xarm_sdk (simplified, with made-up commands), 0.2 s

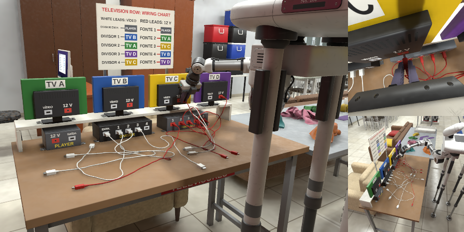R 837 -64 179, 54 -1 -84, -1 -100 0, 12. Base. Camera -399 771 467, 82 -52 -25, -53 -85 3
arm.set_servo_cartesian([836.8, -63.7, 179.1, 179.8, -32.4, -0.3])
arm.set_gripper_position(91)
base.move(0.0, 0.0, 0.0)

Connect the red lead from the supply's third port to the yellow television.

arm.set_servo_cartesian([844.5, -63.2, 179.1, 179.9, -32.4, -0.3])
arm.set_gripper_position(0)
base.move(-0.1, -0.1, 0.0)
